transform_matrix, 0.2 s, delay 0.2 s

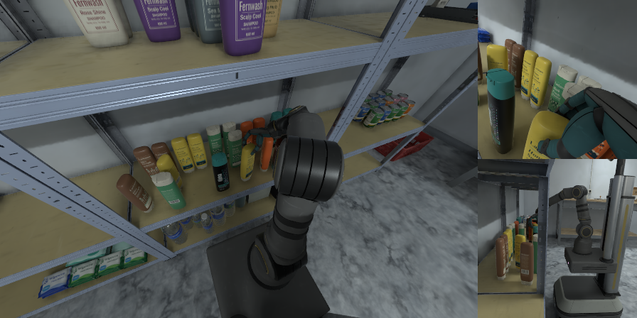R 408 -69 194, -15 49 -86, 93 36 4, 28, tips 13 17 104, 16 57 105, 3 58 105. Base. Camera 12 129 639, 61 -24 -75, -37 -93 0
matrix: -0.328 0.933 -0.147 0.408 0.794 0.357 0.492 -0.069 0.511 0.045 -0.858 0.194; gripper: 0.028; thumb: 0.013 0.017 0.104; index: 0.016 0.057 0.105; middle: 0.003 0.058 0.105
base: 0.000 0.000 0.000

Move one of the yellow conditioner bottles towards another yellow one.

matrix: -0.329 0.933 -0.146 0.408 0.794 0.357 0.491 -0.069 0.511 0.045 -0.859 0.199; gripper: 0.014; thumb: 0.015 0.048 0.094; index: 0.017 0.037 0.098; middle: 0.004 0.047 0.101
